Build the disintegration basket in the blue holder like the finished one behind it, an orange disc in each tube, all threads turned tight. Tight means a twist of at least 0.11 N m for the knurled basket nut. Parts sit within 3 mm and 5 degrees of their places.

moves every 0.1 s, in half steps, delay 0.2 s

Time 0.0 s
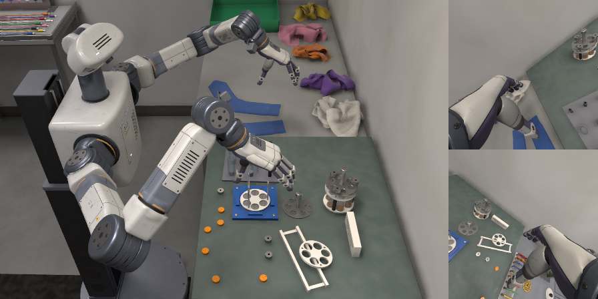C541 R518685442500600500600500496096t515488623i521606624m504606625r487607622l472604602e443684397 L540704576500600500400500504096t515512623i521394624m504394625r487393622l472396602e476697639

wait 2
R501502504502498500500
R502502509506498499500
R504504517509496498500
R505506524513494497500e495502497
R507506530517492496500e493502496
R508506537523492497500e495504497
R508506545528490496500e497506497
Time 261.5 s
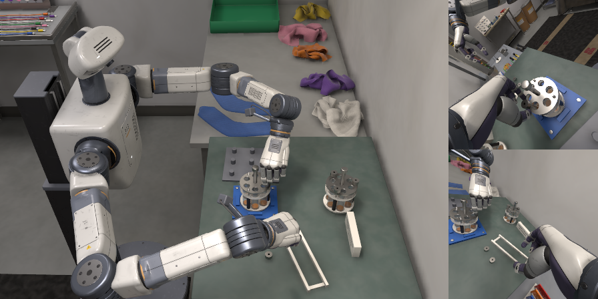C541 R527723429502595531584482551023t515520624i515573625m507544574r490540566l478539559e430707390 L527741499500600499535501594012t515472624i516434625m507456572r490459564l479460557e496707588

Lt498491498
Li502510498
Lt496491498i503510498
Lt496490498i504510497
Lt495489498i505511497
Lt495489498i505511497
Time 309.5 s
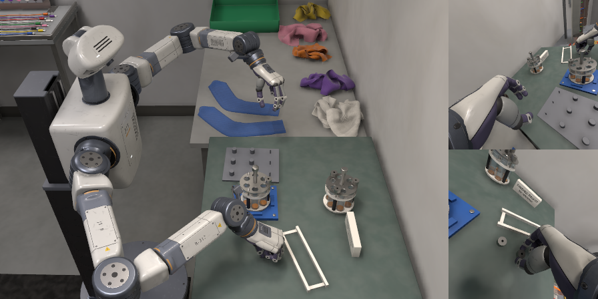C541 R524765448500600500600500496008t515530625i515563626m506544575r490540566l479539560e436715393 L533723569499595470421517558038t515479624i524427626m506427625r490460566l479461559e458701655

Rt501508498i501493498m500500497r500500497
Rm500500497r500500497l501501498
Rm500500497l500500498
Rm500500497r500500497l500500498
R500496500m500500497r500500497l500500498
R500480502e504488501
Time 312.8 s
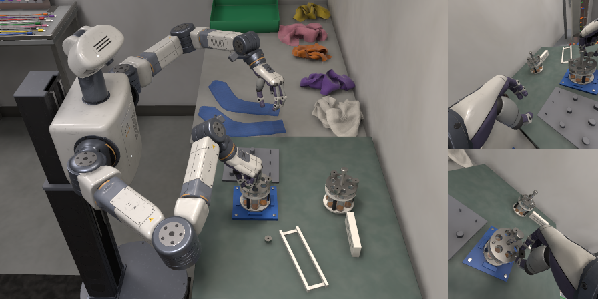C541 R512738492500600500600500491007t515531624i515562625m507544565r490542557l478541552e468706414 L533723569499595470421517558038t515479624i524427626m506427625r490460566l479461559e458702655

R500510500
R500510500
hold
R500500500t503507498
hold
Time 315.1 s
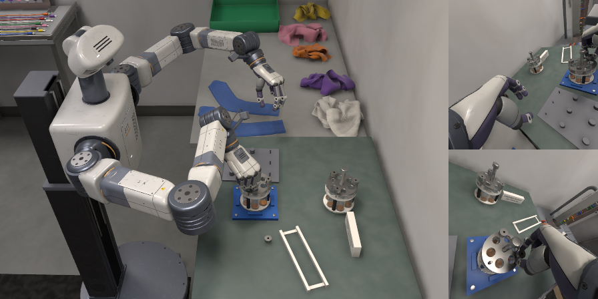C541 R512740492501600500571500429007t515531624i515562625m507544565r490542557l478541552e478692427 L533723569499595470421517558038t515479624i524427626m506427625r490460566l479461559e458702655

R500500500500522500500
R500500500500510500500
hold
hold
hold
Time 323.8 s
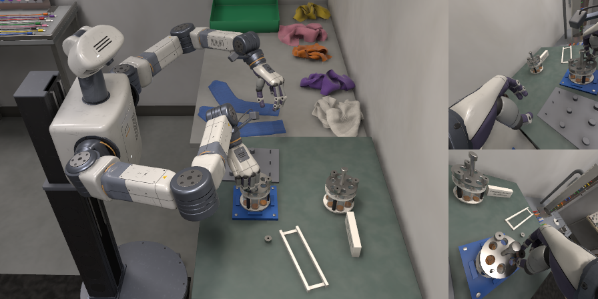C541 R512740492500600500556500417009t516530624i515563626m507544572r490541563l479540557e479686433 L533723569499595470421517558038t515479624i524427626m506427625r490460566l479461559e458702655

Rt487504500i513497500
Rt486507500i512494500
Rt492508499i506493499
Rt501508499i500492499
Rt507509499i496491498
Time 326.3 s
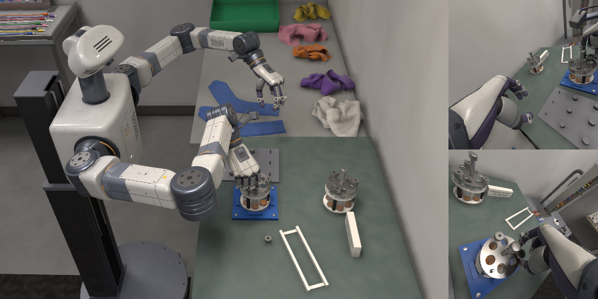C541 R512740492500600500556500417006t502532624i529561626m507544572r490541563l479540557e479686433 L533723569499595470421517558038t515479624i524427626m506427625r490460566l479461559e458702655

Rt508505500i496494499
hold
Rt508504499i496495498
Rt508505498i495495497
Rt510505498i495495497
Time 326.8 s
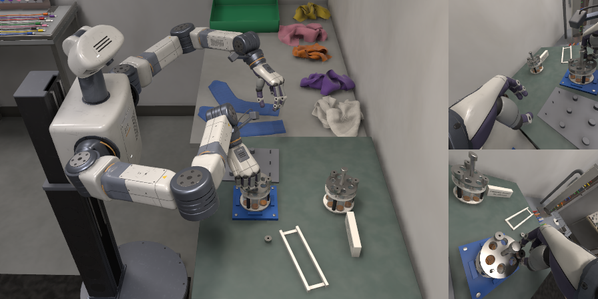C541 R512740492500600500555500417000t504536624i526557626m507544572r490541563l479540557e479686433 L533723569499595470421517558038t515479624i524427626m506427625r490460566l479461559e458702655

Rt510505498i494495498
Rt511506498i495494498
Rt510508498i496493498
hold
Rt504499500i498501500
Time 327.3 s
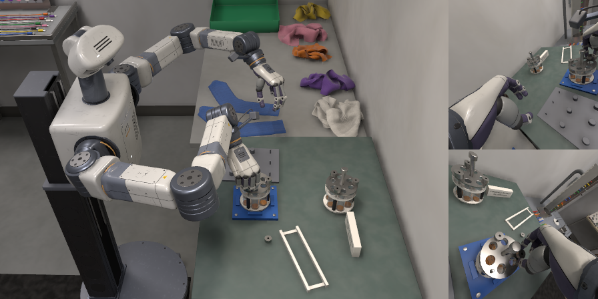C541 R512740492500600500556500417006t510532624i519561626m507544572r490541563l479540557e479686433 L533723569499595470421517558038t515479624i524427626m506427625r490460566l479461559e458702655

Rt503496500i499504500
Ri499504499
Rt496497499i503503499
Rt490500500i509500500
Rt485504499i512496500
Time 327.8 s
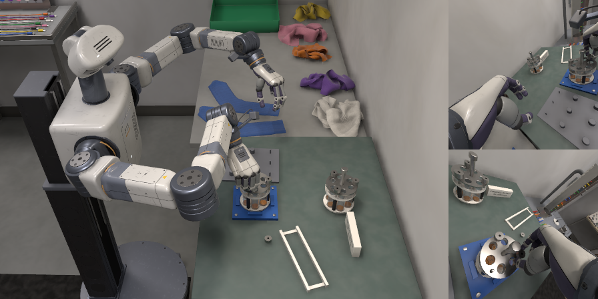C541 R512740492500600500556500417011t517528624i515565626m507544572r490541563l479540557e479686433 L533723569499595470421517558038t515479624i524427626m506427625r490460566l479461559e458702655

Rt487507500i511493500
Rt495508500i505493500
Rt503509500i499492499
Rt507509499i495491498
Rt508506499i495493498
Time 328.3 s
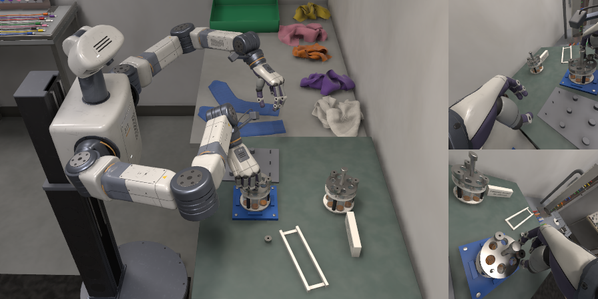C541 R512740492500600500556500417004t500533624i529560625m507544572r490541563l479540557e479686433 L533723569499595470421517558038t515479624i524427626m506427625r490460566l479461559e458702655

Ri496495498
Rt507504499i496495498
Rt508504499i496495498
Rt509505499i495495498
Rt510505498i495495497
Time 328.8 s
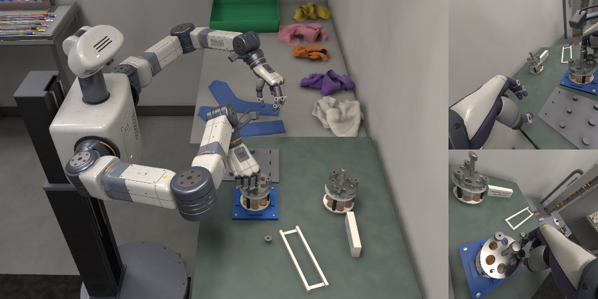C541 R512740492500600500556500417001t504535624i525558625m507544572r490541563l479540557e479686433 L533723569499595470421517558038t515479624i524427626m506427625r490460566l479461559e458702655

Rt511506498i495494498
Rt510507498i495493498
Rt509508498
Rt505500500i498500500
Rt503497499i499503499
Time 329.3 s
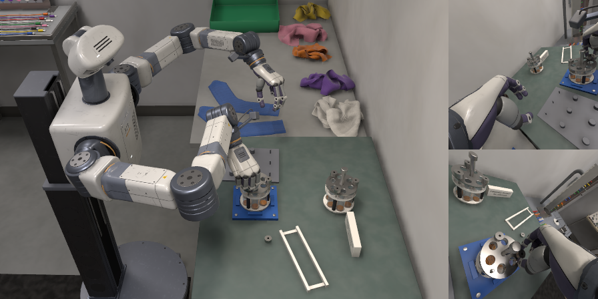C541 R512740492500600500556500417007t513531624i517562626m507544572r490541563l479540557e479686433 L533723569499595470421517558038t515479624i524427626m506427625r490460566l479461559e458702655

Rt501496499i499504499
Rt498497499i501503499
Rt492499500i506501500
Rt487503500i512497500
R500502500t486506500i513494500
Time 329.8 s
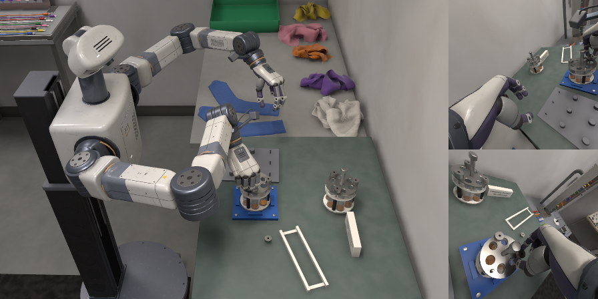C541 R512740492500600500556500417012t516528623i515566625m507544572r490541563l479540557e479686433 L533723569499595470421517558038t515479624i524427626m506427625r490460566l479461559e458702655

Rt492507500i508493500
Rt500508500i501493499
Rt506509500i496491499
Rt507509499i494491498
Rt507505500i496494499
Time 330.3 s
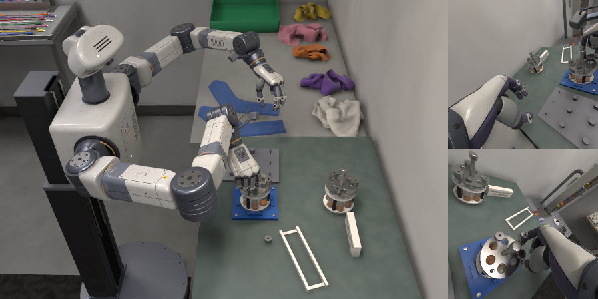C541 R512741492500600500556500417002t501535624i529559625m507544572r490541563l479540557e479686433 L533723569499595470421517558038t515479624i524427626m506427625r490460566l479461559e458702655

R500500500t507505499i496495498
Rt508504499i496495498
Rt509504498i495495497
Rt510505498i495495497
Rt510506498i494494497
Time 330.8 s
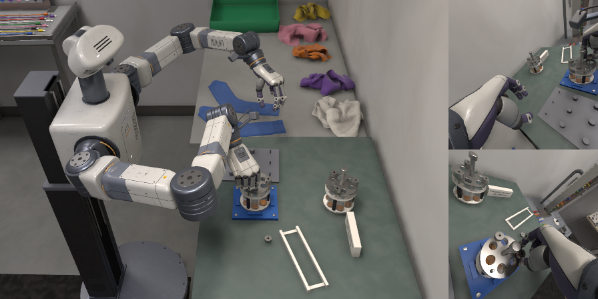C541 R512740492500600500556500417001t505535624i524559626m507544572r490541563l479540557e479686433 L533723569499595470421517558038t515479624i524427626m506427625r490460566l479461559e458702655

Rt510507498i495493498
Rt509508498
hold
Rt504499500i499501500
Rt503496499i499504499
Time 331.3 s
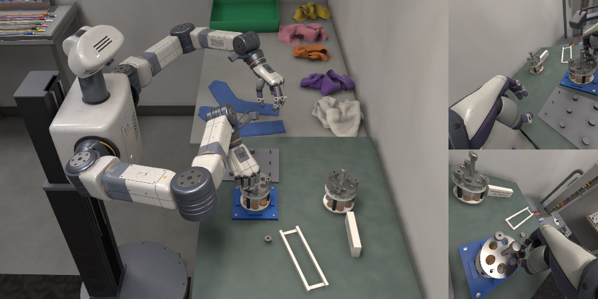C541 R512740492500600500556500417007t513532624i516562626m507544572r490541563l479540557e479686433 L533723569499595470421517558038t515479624i524427626m506427625r490460566l479461559e458702655

Rt501496499
Rt496497499i504502499
Rt489501500i510499500
Rt486505500i513495500
Rt489508500i510493500
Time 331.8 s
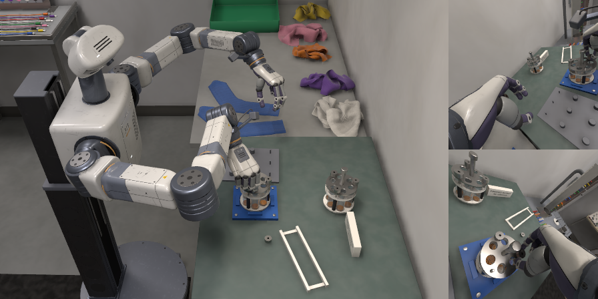C541 R512740492500600500556500417013t514527623i518566625m507544572r490541563l479540557e479686433 L533723569499595470421517558038t515479624i524427626m506427625r490460566l479461559e458702655

Rt496508500i504493500
Rt503509500i497492499
Rt507509499i495491498
Rt508506500
Rt507505499i496495498
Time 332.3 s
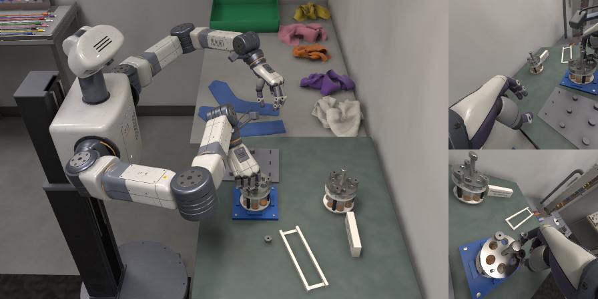C541 R512740492500600500556500417000t502536624i528557625m507544572r490541563l479540557e479686433 L533723569499595470421517558038t515479624i524427626m506427625r490460566l479461559e458702655

Rt508504499
Rt508504499i495495498
Rt509505498i495495497
Rt509506498i494495498
Rt510507498i495494498
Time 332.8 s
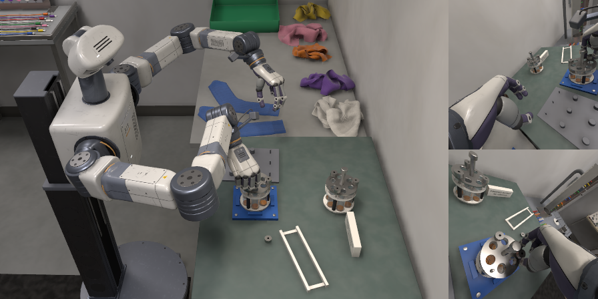C541 R512740492500600500556500417002t506535624i525558626m507544572r490541563l479540557e479686433 L533723569499595470421517558038t515479624i524427626m506427625r490460566l479461559e458702655

Rt509507498i496493498
hold
Rt504499500i498501500
Rt502496500i498504500
Rt502495500i499505500
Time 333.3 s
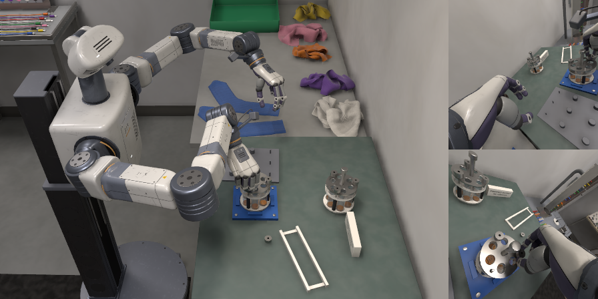C541 R512740492500600500556500417006t515532624i516562626m507544572r490541563l479540557e479686433 L533723569499595470421517558038t515479624i524427626m506427625r490460566l479461559e458702655

Rt498497499i502503499
Rt491500499i508500499
Rt486504500i512496500
Rt486506500i512494500
Rt493507500i506493500
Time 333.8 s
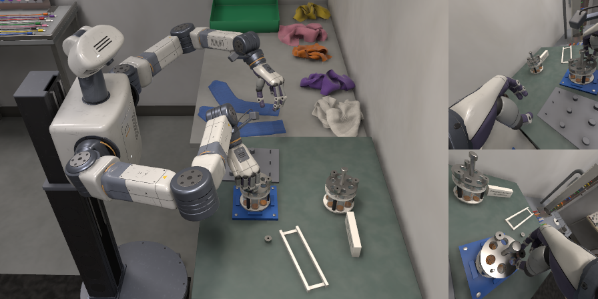C541 R512740492500600500556500417012t513528624i518566625m507544572r490541563l479540557e479686433 L533723569499595470421517558038t515479624i524427626m506427625r490460566l479461559e458702655

Rt501508499i500492499
Rt506509499i495491498
Rt507509499i495492498
Rt507505500i496495499
hold
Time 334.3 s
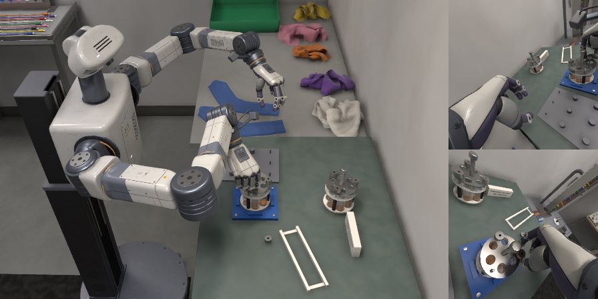C541 R512740492500600500556500417000t503537624i527556625m507544572r490541563l479540557e479686433 L533723569499595470421517558038t515479624i524427626m506427625r490460566l479461559e458702655

Rt508504499i496496498
Rt509504498i495496497
Rt510504498i494495497
Rt510505498i494494498
Rt509507498i495493498
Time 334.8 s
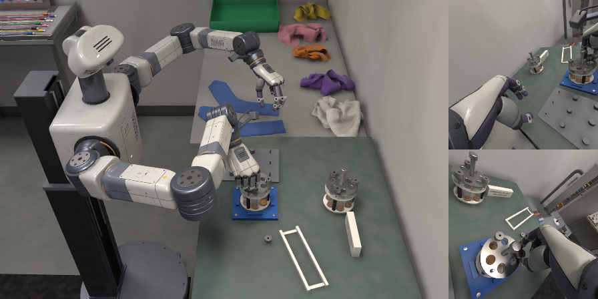C541 R512740492500600500556500417002t506535624i523559626m507544572r490541563l479540557e479686433 L533723569499595470421517558038t515479624i524427626m506427625r490460566l479461559e458702655

Rt508508498
hold
Rt503498500i499502500
Rt502495500i499505500
Rt500496500i500504500
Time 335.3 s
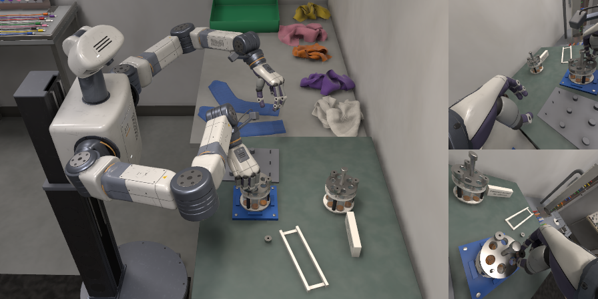C541 R512740492500600500556500417007t514532624i515562626m507544572r490541563l479540557e479686433 L533723569499595470421517558038t515479624i524427626m506427625r490460566l479461559e458702655

Rt494498500i505502500
Rt488502500i511498500
Rt486506499i513494499
Rt490507499i509493499
Rt498508499i503493499
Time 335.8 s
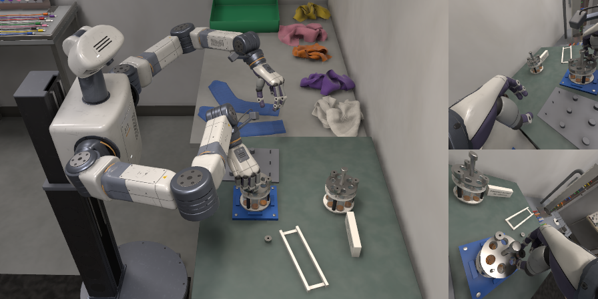C541 R512740492500600500556500417011t507529624i523565626m507544572r490541563l479540557e479686433 L533723569499595470421517558038t515479624i524427626m506427625r490460566l479461559e458702655

Rt504509500i497492499
Rt507509499i495491498
Rt507505500i495494499
Rt507504499
Rt508504499i496495498
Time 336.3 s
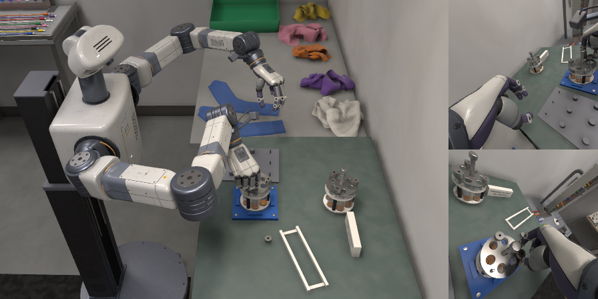C541 R512740492500600500556500417000t503537624i527557625m507544572r490541563l479540557e479686433 L533723569499595470421517558038t515479624i524427626m506427625r490460566l479461559e458702655

Rt509504499i496495498
Rt510505498i495495497
Rt510505498i494495497
Rt510506498i494494497
Rt510508498
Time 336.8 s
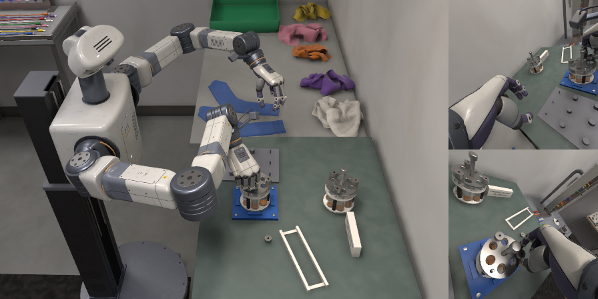C541 R512740492500600500556500417003t506534624i523560626m507544572r490541563l479540557e479686433 L533723569499595470421517558038t515479624i524427626m506427625r490460566l479461559e458702655

hold
Rt504499500i499501500
Rt502496499i499504500
Rt501495500i499504500
Rt496497500i503503500
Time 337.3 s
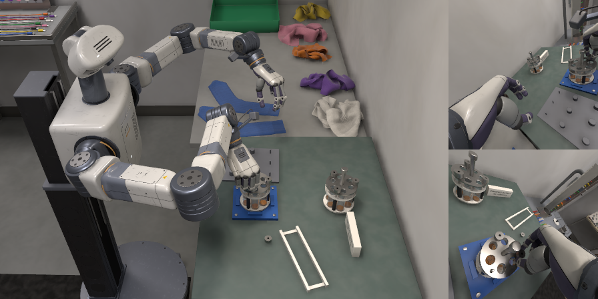C541 R512740492500600500556500417007t515531624i516563625m507544572r490541563l479540557e479686433 L533723569499595470421517558038t515479624i524427626m506427625r490460566l479461559e458702655

Rt490500500i509500500
Rt486505500i513495500
Rt487507500i511493500
Rt495508500i505493500
Rt502509499i498492498
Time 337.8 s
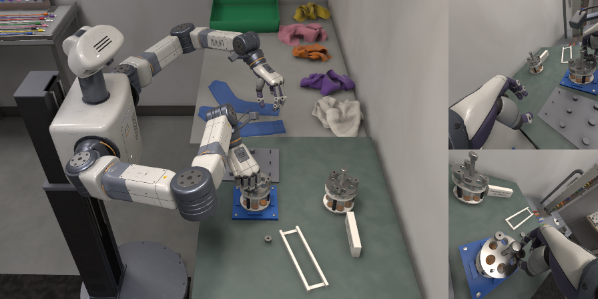C541 R512740492500600500556500417011t507528624i524565626m507544572r490541563l479540557e479686433 L533723569499595470421517558038t515479624i524427626m506427625r490460566l479461559e458702655

Rt507509499i495491498
Rt508506499i495493498
hold
Rt507504499i496495498
Rt508504499i496495498
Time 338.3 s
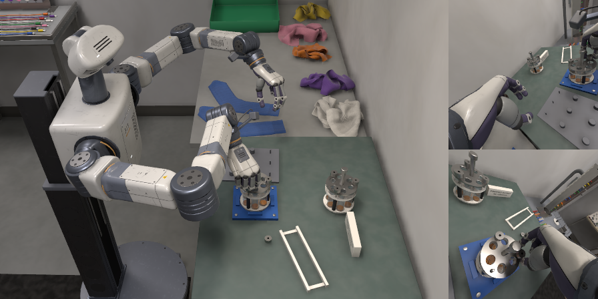C541 R512740492500600500555500417000t504537624i526557625m507544572r490541563l479540557e479686433 L533723569499595470421517558038t515479624i524427626m506427625r490460566l479461559e458702655

Rt509504499i495495498
Rt510505498i494495497
Rt510506498i494494497
Rt510507498
Rt509508498i498492498
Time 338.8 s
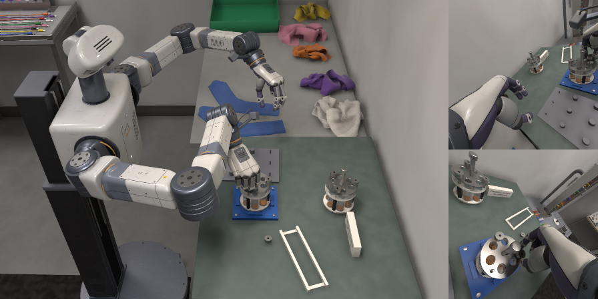C541 R512740492500600500556500417004t507533624i521560626m507544572r490541563l479540557e479686433 L533723569499595470421517558038t515479624i524427626m506427625r490460566l479461559e458702655

Rt505500500i498500500
Rt504498500i499502500
Rt502496500i499504500
Rt499497499i501503499
Rt492499500i506501500
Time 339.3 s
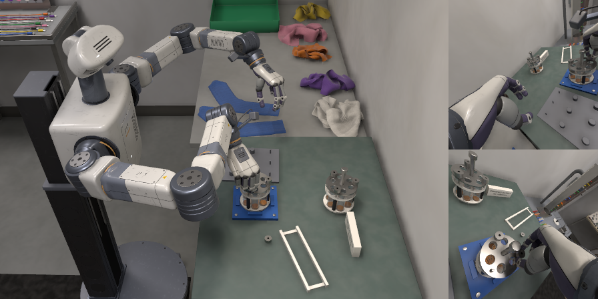C541 R512740492500600500556500417009t515530624i515564626m507544572r490541563l479540557e479686433 L533723569499595470421517558038t515479624i524427626m506427625r490460566l479461559e458702655

Rt487503500i512497500
Rt486506500i513494500
Rt492507499i508493499
Rt500508499i501492499
Rt506509499i496491498
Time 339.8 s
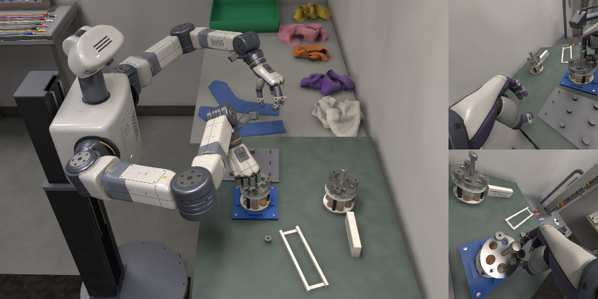C541 R512740492500600500556500417009t504530624i527563626m507544572r490541563l479540557e479686433 L533723569499595470421517558038t515479624i524427626m506427625r490460566l479461559e458702655

Rt507509499i494491498
Rt507505500i496495499
Rt507505500i496495499
Rt508505499i496496498
Rt509505498i495495497
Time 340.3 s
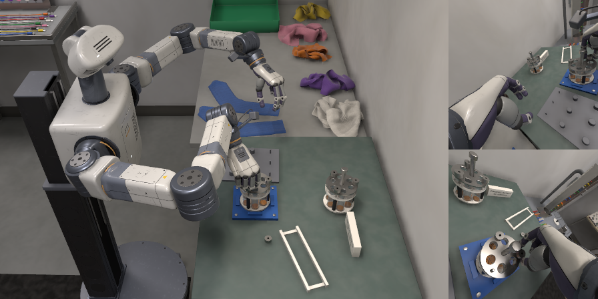C541 R512740492500600500556500417000t504536624i526557625m507544572r490541563l479540557e479686433 L533723569499595469421517558038t515479624i524427626m506427625r490460566l479461559e458702655

R500502500t510505498i495495497
Rt510506498i495494498
Rt509507498i495494498
Rt508508498
Rt506508497
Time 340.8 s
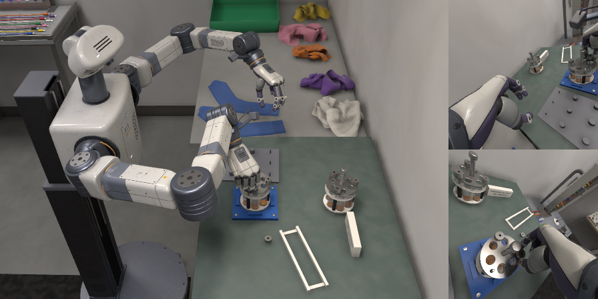C541 R512740492500600500556500417005t510533624i520561625m507544572r490541563l479540557e479686433 L533723569499595470421517558038t515479624i524427626m506427625r490460566l479461559e458702655

Rt503498500i499502500
Rt502495500i499505500
Rt500495500
Rt495497500i504502500
Rt489501500i510498500
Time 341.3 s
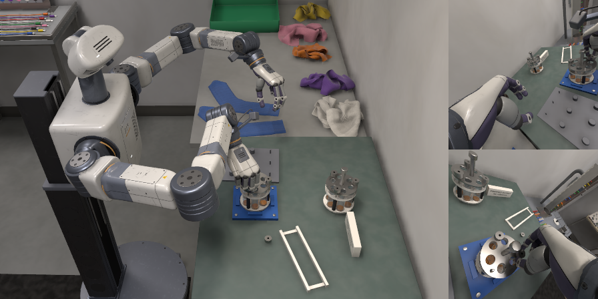C541 R512741492500600500556500417009t516530624i516564626m507544572r490541563l479540557e479686433 L533723569499595470421517558038t515479624i524427626m506427625r490460566l479461559e458702655

Rt486505500i513495500
Rt489508500i510493500
Rt496508499i503493499
Rt503509499i497492498
Rt507509499i495491498
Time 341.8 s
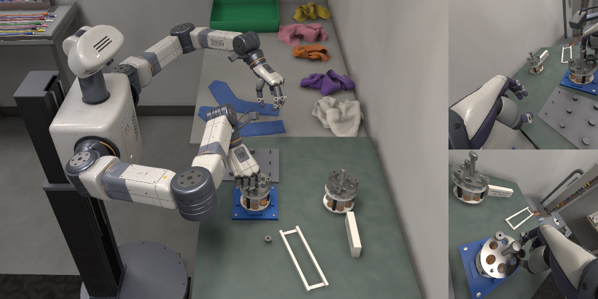C541 R512741492500600500556500417005t501533624i529561626m507544572r490541563l479540557e479686433 L533723569499595470421517558038t515479624i524427626m506427625r490460566l479461559e458702655

Rt508505500i496494499
hold
Rt507504499i496496498
Rt508504498i495496497
Rt509504498i495496497
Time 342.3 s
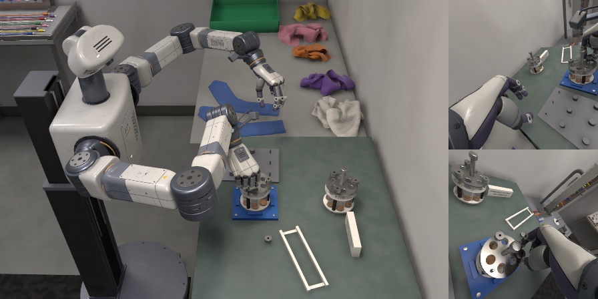C541 R512740492500600500556500417000t504536624i526557626m507544572r490541563l479540557e479686433 L533723569499595470421517558038t515479624i524427626m506427625r490460566l479461559e458702655

Rt510505498i495495498
Rt510506498i495494498
Rt509507498i495493498
Rt508508498
Rt504499500i498500500
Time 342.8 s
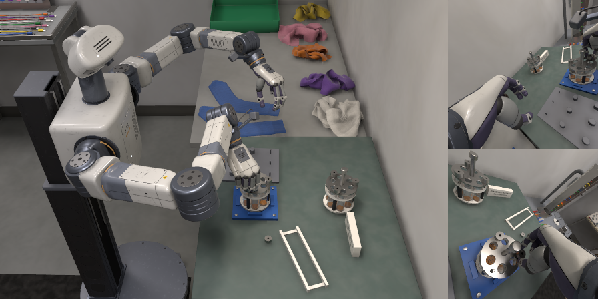C541 R512741492500600500556500417005t511532624i519561626m507544572r490541563l479540557e479686433 L533723569499595470421517558038t515479624i524427626m506427625r490460566l479461559e458702655

Rt502497500i499503500
Rt501495500i499504500
Rt497497499i502503499
Rt491499500i508501500
Rt486504500i512497500
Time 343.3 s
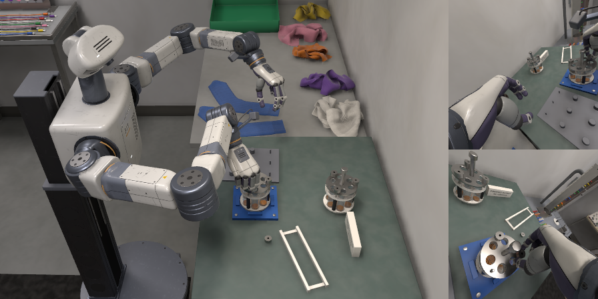C541 R512741492500600500556500417011t516529624i515565626m507544572r490541563l479540557e479686433 L533723569499595470421517558038t515479624i524427626m506427625r490460566l479461559e458702655

Rt487507500i512494500
Rt493508499i506493499
Rt501508499i500492499
Rt507509499i496491498
Rt507508499i495491498
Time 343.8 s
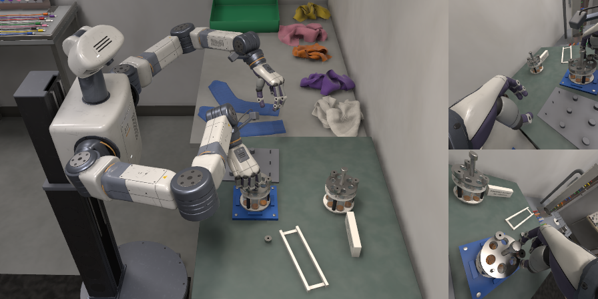C541 R512741492500600500556500417003t501534624i529560625m507544572r490541563l479540557e479686433 L533723569499595470421517558038t515479624i524427626m506427625r490460566l479461559e458702655

Rt507505500i496494499
Rt507504499i496495498
Rt508504499i496495498
Rt509504499i495495498
Rt510505498i495495497
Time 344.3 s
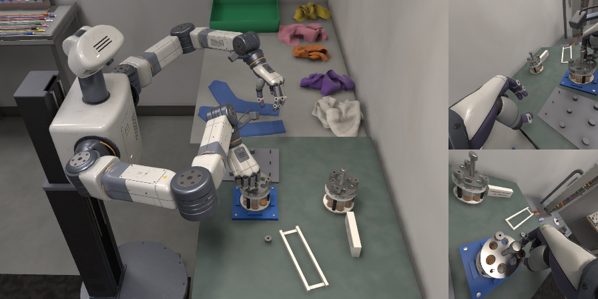C541 R512740492500600500556500417000t504536624i525558626m507544572r490541563l479540557e479686433 L533723569499595470421517558038t515479624i524427626m506427625r490460566l479461559e458702655

Rt511506498i495494497
Rt511507498i495493497
hold
Rt507508498
Rt503498500i499502500
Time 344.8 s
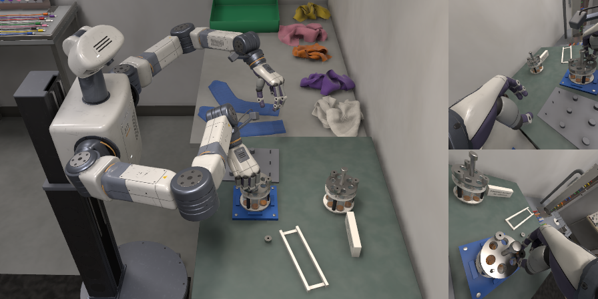C541 R512741492500600500556500417006t512532624i517562626m507544572r490541563l479540557e479686433 L533723569499595470421517558038t515479624i524427626m506427625r490460566l479461559e458702655

Rt502495500i499504500
Rt499496500i500504500
Rt494498500i505502500
Rt488502500i511498500
Rt486506500i513494500
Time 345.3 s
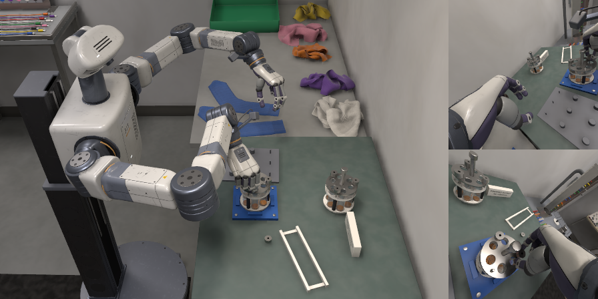C541 R512741492500600500556500417013t516528624i516566626m507544572r490541563l479540557e479686433 L533723569499595470421517558038t515479624i524427626m506427625r490460566l479461559e458702655

Rt490507499i509493499
Rt497508499i502492499
Rt504509499i496491498
Rt507509499i494491498
Rt508505500i496494499
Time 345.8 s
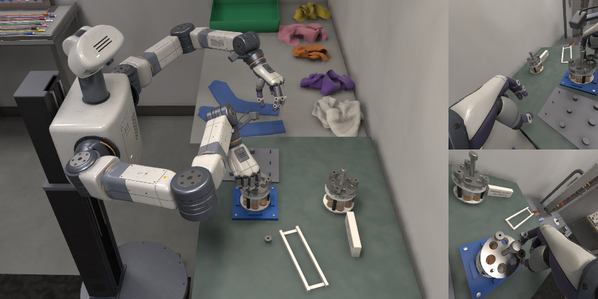C541 R512741492500600500556500417001t502535624i529558625m507544572r490541563l479540557e479686433 L533723569499595470421517558038t515479624i524427626m506427625r490460566l479461559e458702655

Ri497495499
Rt508504499i496495498
Rt508505498i495495497
Rt509505498i494495497
Rt510506498i495494498
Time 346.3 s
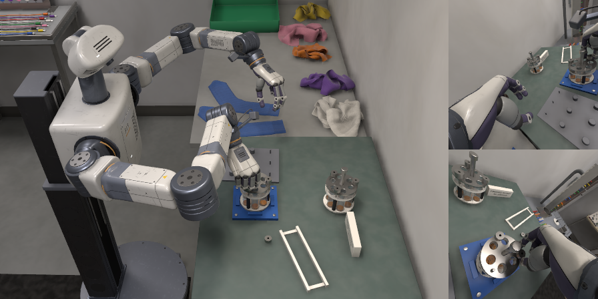C541 R512740492500600500556500417002t505535624i525558626m507544572r490541563l479540557e479686433 L533723569499595470421517558038t515479624i524427626m506427625r490460566l479461559e458702655

Rt509507498i495494498
Rt508508498
Rt507508497
Rt503499500i498501500
Rt502496500i499504500
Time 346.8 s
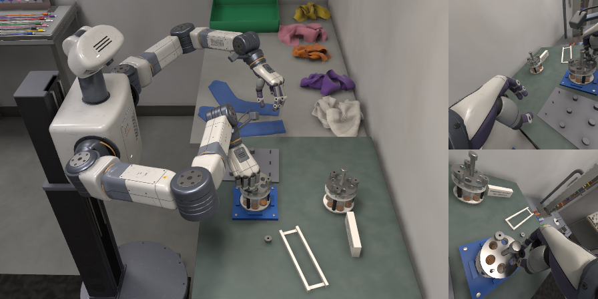C541 R512741492500600500556500417006t514532624i516562626m507544572r490541563l479540557e479686433 L533723569499595470421517558038t515479624i524427626m506427625r490460566l479461559e458702655

Rt501495500i499504500
Rt496497499i503503499
Rt490500500i509500500
Rt486505500i513496500
Rt487507500i511494500
